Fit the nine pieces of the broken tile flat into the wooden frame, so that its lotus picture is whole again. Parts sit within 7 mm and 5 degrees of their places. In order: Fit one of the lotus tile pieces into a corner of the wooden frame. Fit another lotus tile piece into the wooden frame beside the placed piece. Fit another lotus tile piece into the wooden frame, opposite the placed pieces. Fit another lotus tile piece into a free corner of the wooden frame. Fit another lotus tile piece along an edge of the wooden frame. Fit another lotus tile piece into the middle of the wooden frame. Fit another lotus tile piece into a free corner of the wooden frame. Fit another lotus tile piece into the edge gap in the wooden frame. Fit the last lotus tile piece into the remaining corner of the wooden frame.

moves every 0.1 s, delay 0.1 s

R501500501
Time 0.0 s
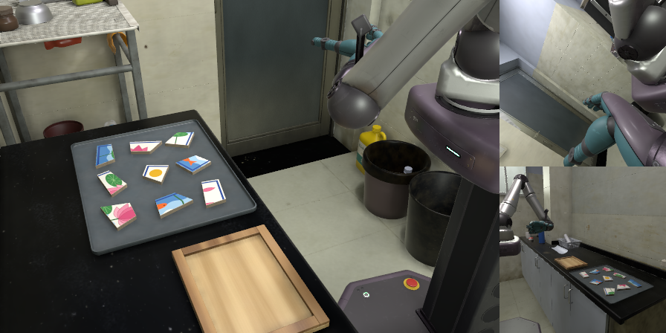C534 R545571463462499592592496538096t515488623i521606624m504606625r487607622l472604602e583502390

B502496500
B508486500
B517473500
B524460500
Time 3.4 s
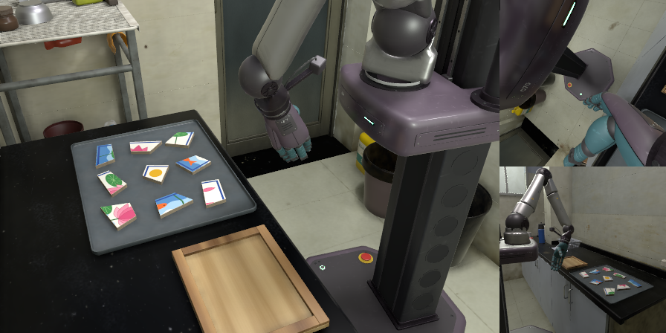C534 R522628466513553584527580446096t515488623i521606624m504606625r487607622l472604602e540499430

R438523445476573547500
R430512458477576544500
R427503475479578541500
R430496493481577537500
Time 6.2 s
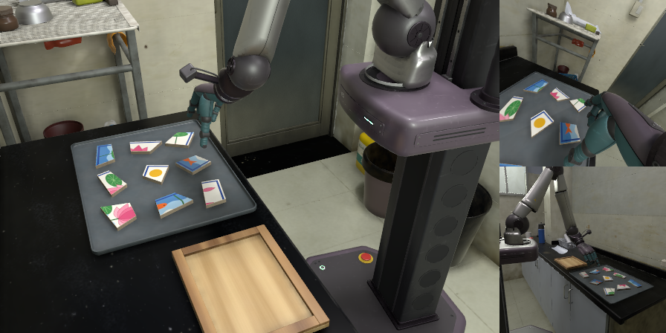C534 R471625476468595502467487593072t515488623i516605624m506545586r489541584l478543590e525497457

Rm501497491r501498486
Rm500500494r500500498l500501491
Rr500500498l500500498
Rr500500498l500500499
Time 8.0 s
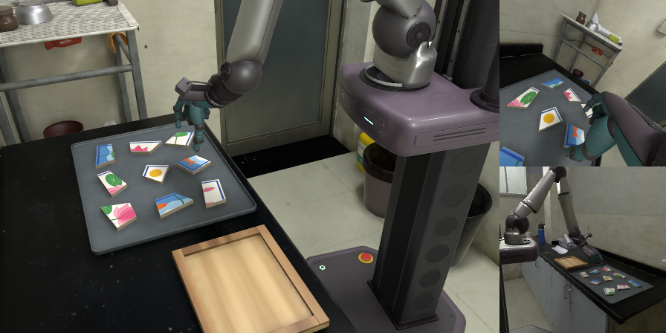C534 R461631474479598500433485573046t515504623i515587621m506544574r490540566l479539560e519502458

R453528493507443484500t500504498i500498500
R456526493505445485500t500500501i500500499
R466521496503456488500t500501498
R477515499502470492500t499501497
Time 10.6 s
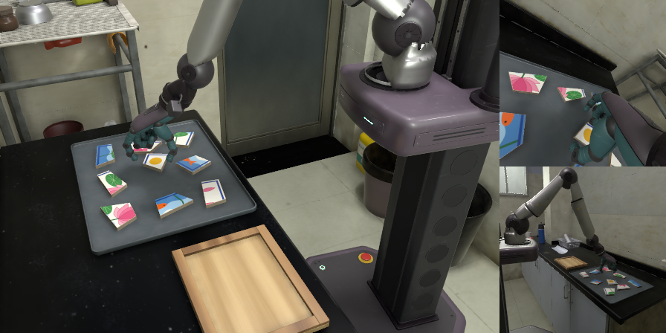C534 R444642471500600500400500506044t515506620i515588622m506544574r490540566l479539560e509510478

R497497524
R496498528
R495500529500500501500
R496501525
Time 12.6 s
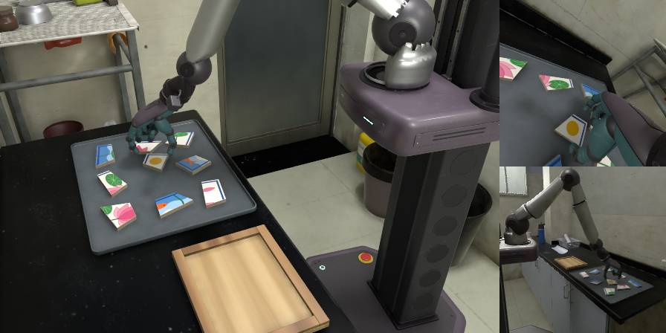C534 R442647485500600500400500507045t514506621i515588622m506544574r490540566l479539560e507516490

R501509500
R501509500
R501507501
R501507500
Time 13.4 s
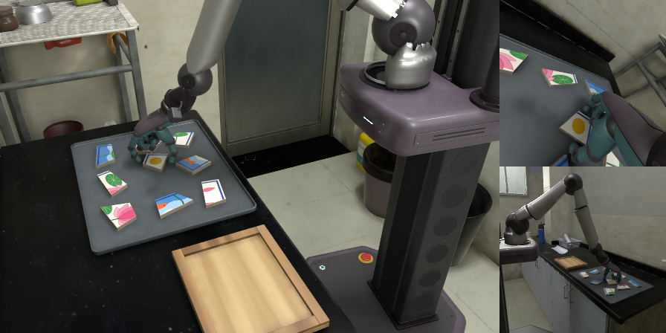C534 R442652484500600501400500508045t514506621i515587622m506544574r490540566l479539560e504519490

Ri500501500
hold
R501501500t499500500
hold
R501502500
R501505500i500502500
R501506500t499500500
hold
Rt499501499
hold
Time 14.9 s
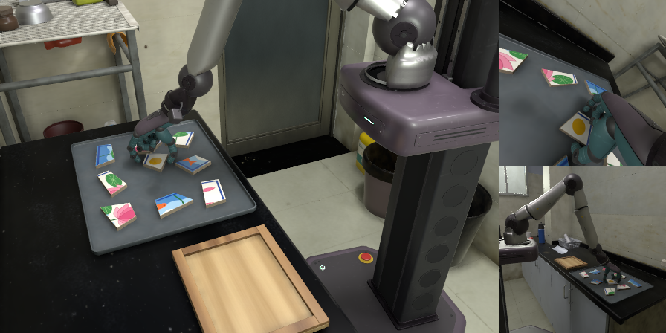C534 R442652484499600501400499508042t512509620i515588622m506544574r490540566l479539560e504520490

R501498501t502501499i500498500
R501499500t503504499i501493500m500500499r500500498l500500498
R501502500t502507499i501490500m500500497r500500497l501500497
R501504500t501499497i500498495m500500501r500501500l501500500
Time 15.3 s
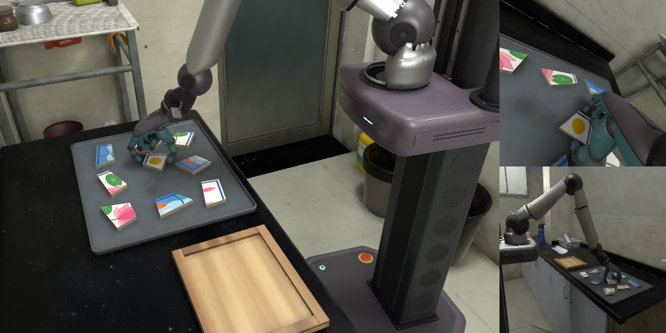C534 R442652484500600501400500508035t515513619i516582621m506544573r490540565l479539558e504519490

R501505500t500499493i499500492r500500501l500500501e497506507
R501506500t500498493i499501492l500500502e497506507
R501505500t500502493i500498493e498506506
R501504500t501503496i501499497e498505502
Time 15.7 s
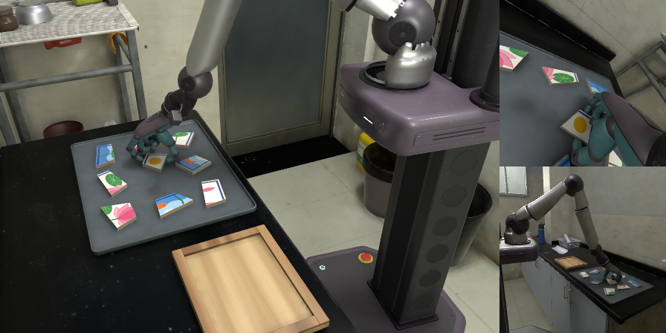C534 R442654485500600501400500508034t515513611i515580611m506544575r490540566l479539559e503521491

Rt500503499i500497499m500500499l500500499e498503501
Rt500502497i500498497l501500500
R500500500t500501501i500498500
Rt500504500i501496499m500500497r500501498l500500498
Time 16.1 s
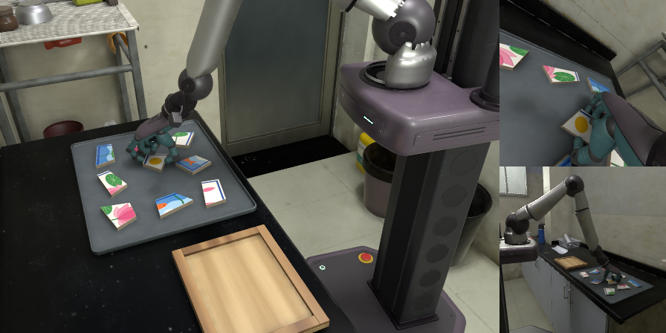C534 R442655484500600501400500508031t516515608i516579609m506544574r490540566l479539559e503522492

Rt500506501i501494500r500500497l500500497
Rm500500497
Rm500500497r500500497l501501497
Rm500500497r500500497
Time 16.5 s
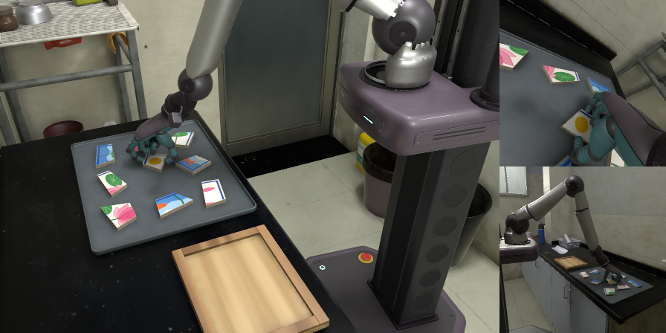C534 R442655484500600501400500508030t515516610i516578610m506544570r490540563l479539556e503522492

Rm500500497l501501498
Rm500500497r500500497l500500498
hold
Rt501506499m500500497r500501497l500500498
R501497500
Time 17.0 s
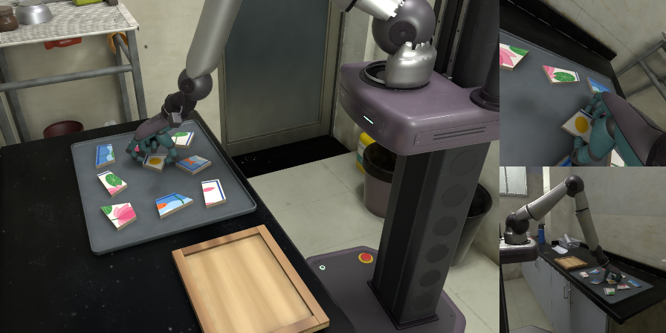C534 R442655484500600501400500508030t515516610i516578610m506544566r490540559l479540553e503522492

R501493500m500500497l500501498
R501487500m500501498r499501499
R501479500
R503474496499499500500
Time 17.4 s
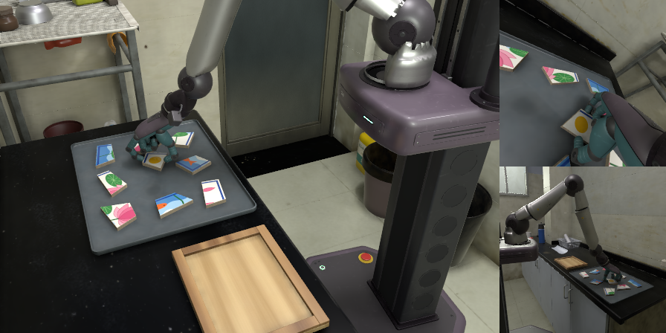C534 R442652484500600501400500508030t516516610i516578610m506545563r490541557l478541551e504519491

R506471490499498501500r500501499l500501500
R511473477499497501500
R518478462500495502500
R524485446500492502500
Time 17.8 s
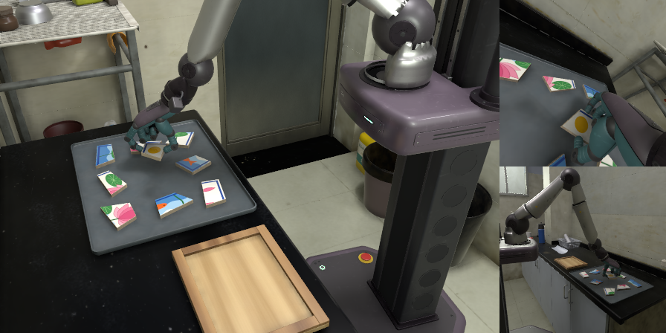C534 R444644480499600500400499505030t516516610i516578610m506545563r490542556l478542551e509512487

R531492434499490502500
R534496426499489503500
R536499422499489503500
R537500420499489504500
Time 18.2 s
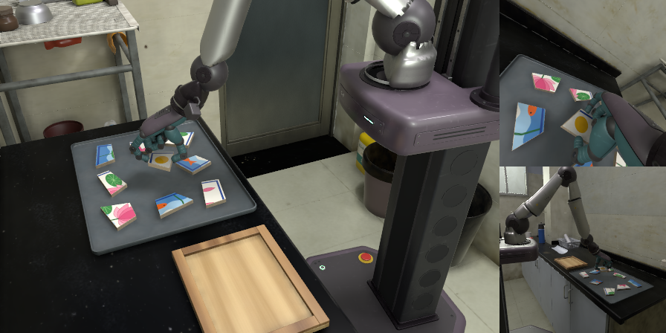C534 R453641459497600499400497494030t516516610i516578610m506545563r490542556l478542551e510508475

R537501420499488504500
R538503420499488503500
R538505420500488503500
R537506421500488503500
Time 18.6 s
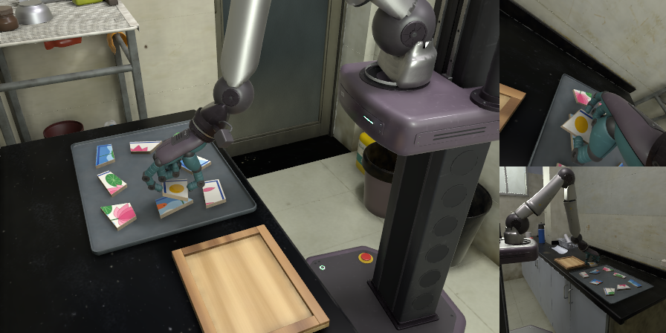C534 R465642432493600498402492481030t516516610i516578610m506545563r490542556l478542551e511509459

R536507424500489504500e504513450
R532508432499490503500
R527508444499492503500
R519507460499494502500
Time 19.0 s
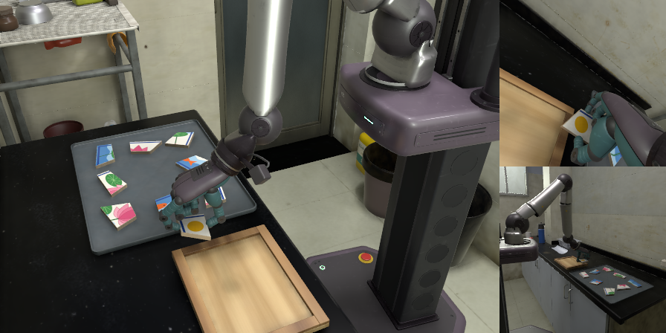C534 R476645407489599497405489469030t516516610i516578610m506545563r490542556l478542551e512513444

R512505475
R506503488500498501500
hold
hold
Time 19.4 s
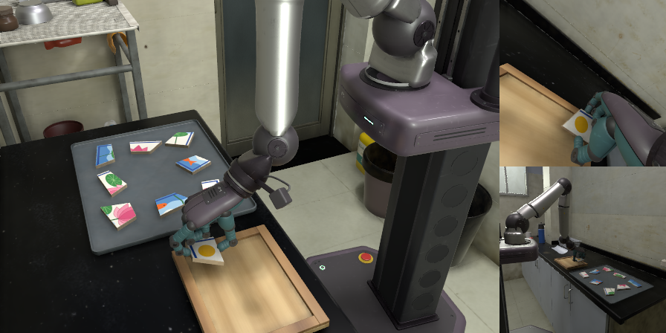C534 R480646398488599496407487465030t516516610i516578610m506545563r490542556l478542551e513515439

R501499501
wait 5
R500499502
hold
hold
hold
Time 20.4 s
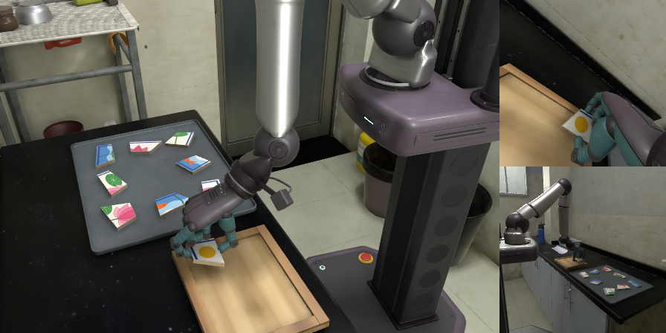C534 R480646398488599496407487465030t516516610i516578610m506545563r490542556l478542551e513515439

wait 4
R501504501
R500508501
R500511502
R500510502
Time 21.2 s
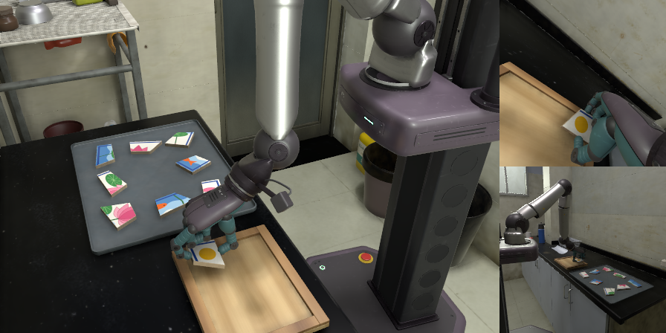C534 R480649398488599496407487465030t516516610i516578610m506545563r490542556l478542551e511517438

R500507501
R501505501
R500504502
R499503503t501504499i500496499
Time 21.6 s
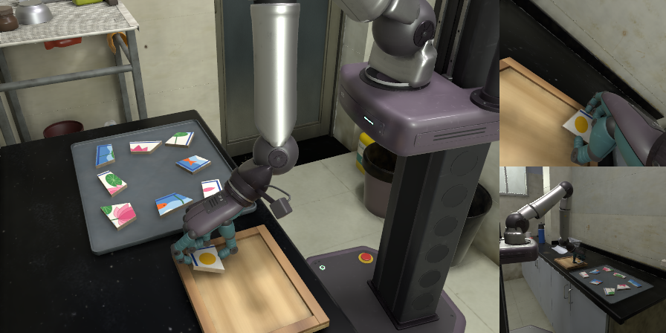C534 R480651398488599496407487465030t516516610i516578610m506545563r490542556l478542551e510519438

Rt500501500i500499500
Rt500499502i500501502
R499497501t499499503i500501503
R498495500
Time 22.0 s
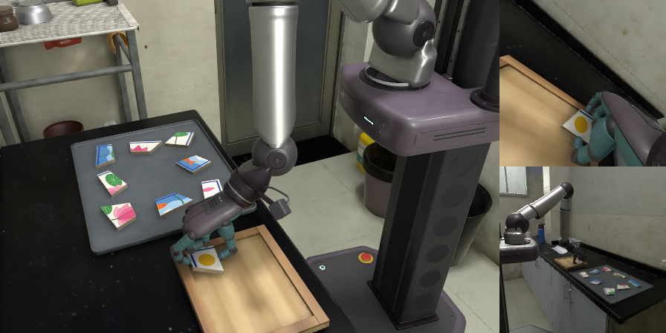C534 R479652399488599496407487465033t516514611i516579612m506545563r490542556l478542551e509520438

R497495500t500500501i500501502m500500501r500500501
Ri500501501m500499502r500499502l500499501
Ri500501500
R501498501
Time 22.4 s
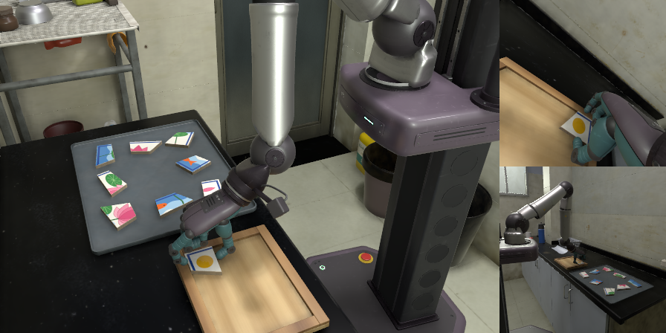C534 R478651399488599496407487465033t516514612i516580613m506544565r490541558l478541552e510519438

Rl500500501
hold
Rt500498500m500500504r500500502l501499502
R501499501i500501500m500500506r500498503l501498503
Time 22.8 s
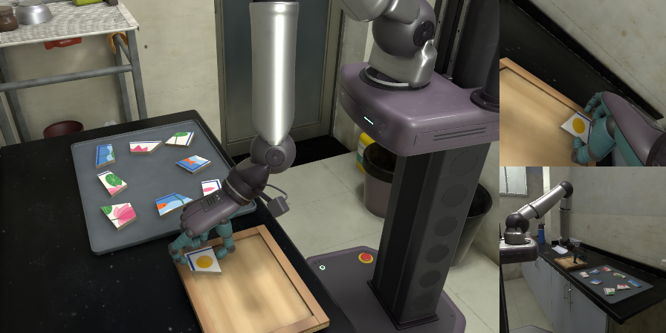C534 R478650399488599496407487465033t516514612i516581613m506544567r490541559l478540553e510518438

Rm500500506r500499506l500499502
Rm500500505l500500502
R501496501t499499500m500500504l500500502
R501491501i499501500r500500502
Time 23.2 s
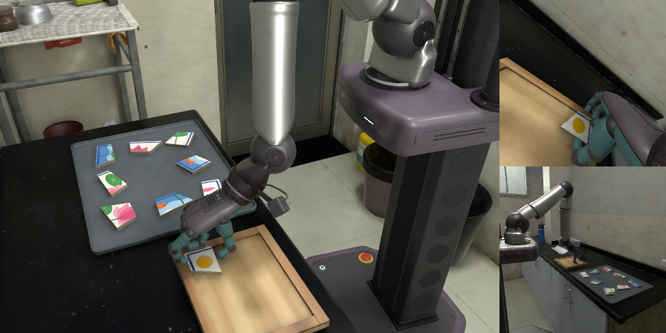C534 R478650399488599496407487465035t515513612i516581613m506544573r490540564l478540556e510518439

R501483501t500501499i500499500r500500502l501499504
R500475502499500501500t500504499i500496499m500500499r500501500l501500502
R497468505497499504500t500501499i500499500m500499500r500500501l501500502
R493466512495498508500t500503500i500497500m500500499r500500499l500501500
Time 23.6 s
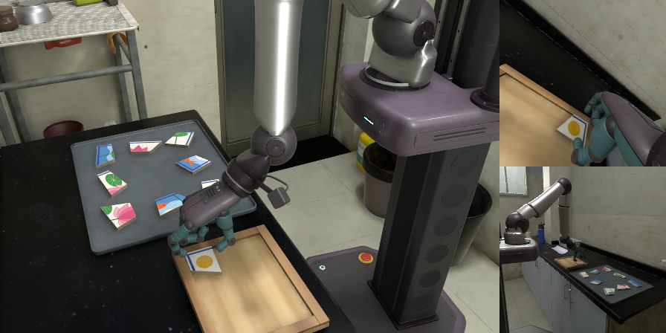C534 R478643399486599495407485465031t515515611i515579612m506544573r490541565l479539559e514512441

R483468524493496512500t500505499i500495499m500500497r500500497l500500498
R471474538493495515500t501506499i501494498m500500497r500500497
R459482550494493516500m500500497r500500497l501500497
R451491559498492515500t501497496i500503496m500500503r500500503l500500502
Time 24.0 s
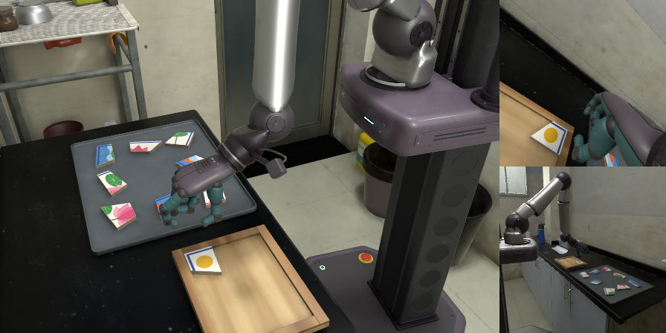C534 R469634409472595487413469462024t516520610i516574611m506544571r490540563l479539557e512509453

R447498563502491511500t500496500i500504500r500500503e480511555
R444503565505491507500t500496497i500504497e484511553
R443509566508491503500e487512551
R442515566509492500500i500501498e487517548
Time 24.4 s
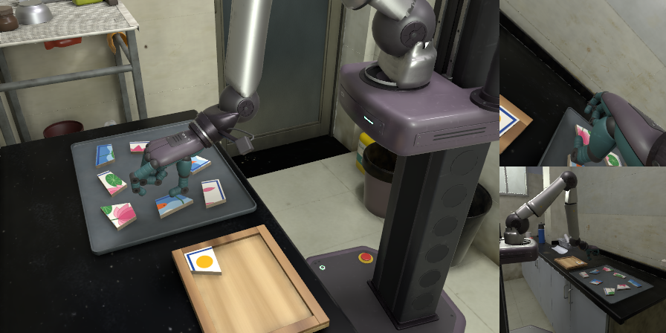C534 R451634429464592487421463452030t516516607i516578608m506544574r490540566l478539559e507512470

R443519563510492495500
R447521558509492490500
R453521551509492486500
R465518539507494486500
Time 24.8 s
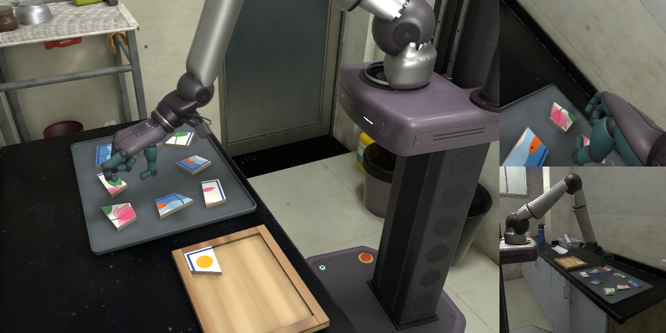C534 R433642448474596494423475441030t516516607i516578607m506544574r490540566l478539559e503520487

R476514528506496489500
R485512517504497490500e506555581
R485506516503498492500e514571589
R484503518502499493500e516575578
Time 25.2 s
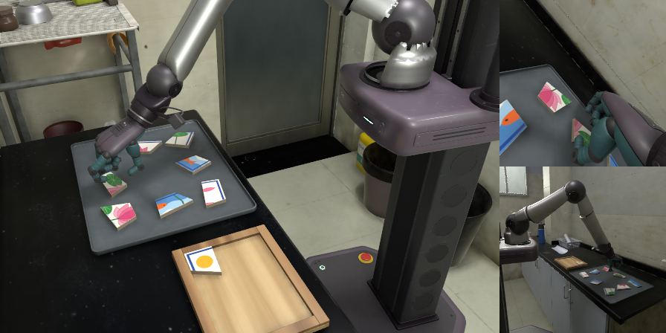C534 R427647456487599499423489437030t516516607i516578607m506544574r490540566l478539559e504536512

R484500518501499493500e513566552
R488504513501499491500e505553527
R492506507501499490500e499537510
R496505503500499493500e497522502
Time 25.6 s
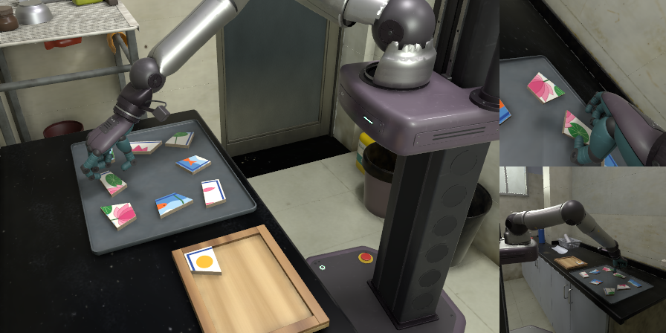C534 R422648461497600500423497436030t516516607i516578607m506544574r490540566l478539559e507555526

R499502501500499496500
hold
hold
hold
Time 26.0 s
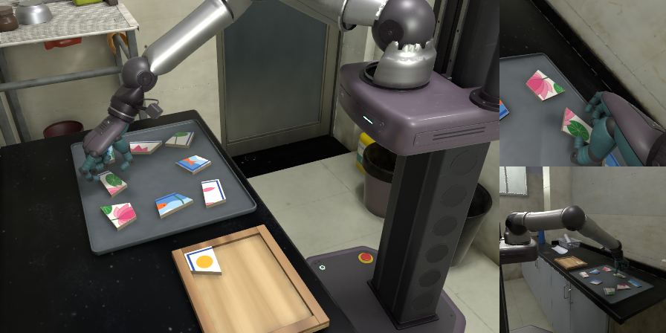C534 R422649462500600500423500436030t516516607i516578607m506544574r490540566l478539559e506557526

hold
hold
R501499499
R502499498
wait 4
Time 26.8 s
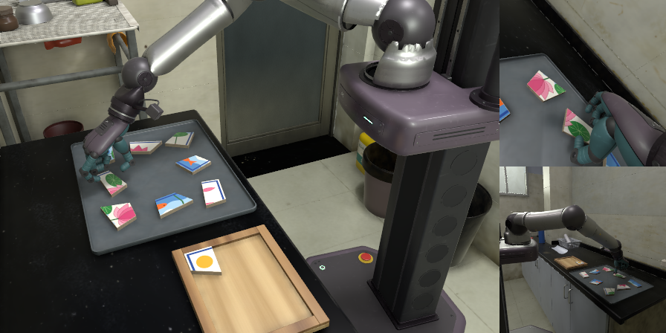C534 R422649461500600500423500436030t516516607i516578607m506544574r490540566l478539559e506557526

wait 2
R500505500
R500510500
R500515499
R501515499
R501511499
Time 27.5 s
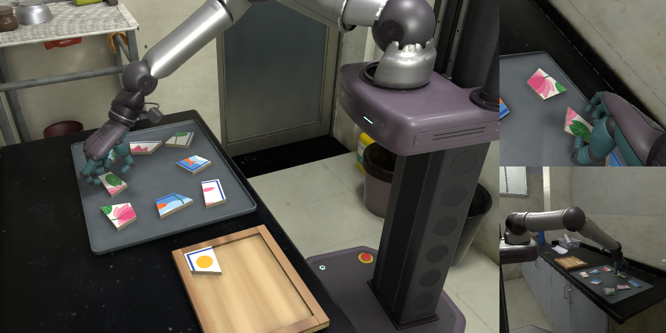C534 R422652461500600500423500436030t516516607i516578607m506544574r490540566l478539559e505560525

R501505500500501501500
hold
Rt500501500i500499500
R500499500t500503500i500497500m500500499r500500499
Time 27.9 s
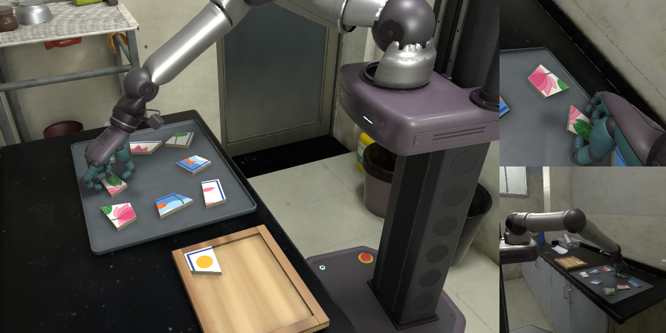C534 R422654461500600500423500436030t516516607i516578607m506544574r490540566l478539559e505560525

R500500500t500501500i500499500m500500501r500500501
Rt500503499i500497499m500500499r499500500
Rt500500499i500499500m500500501r500500501
hold
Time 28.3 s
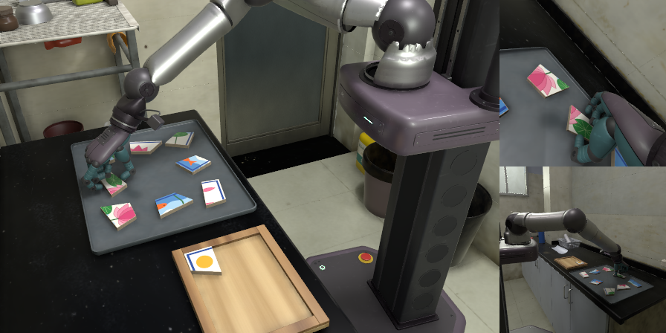C534 R422655461500600500423500436026t516519606i516575607m506544574r490540566l478539559e505560525

Rt500501500
Rt500503500i500497500m500500498r500500498l501500499
Rt500501500i500499500m500500499r500500499l501500500
Rt501503500i501496499m500500499r500500499l500500499
Rt501505499i501495498m500500497r500500497l500500497
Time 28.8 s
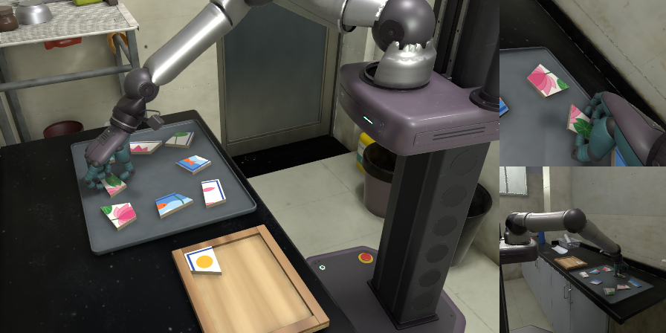C534 R422655461500600500423500436023t516520606i516574607m506544573r490540565l479539559e505560525

Ri501494498
Ri500497500m500500497r500500497
Rm500500497r500500497l501501498
Rt500504499i500496500m500500497l501501498
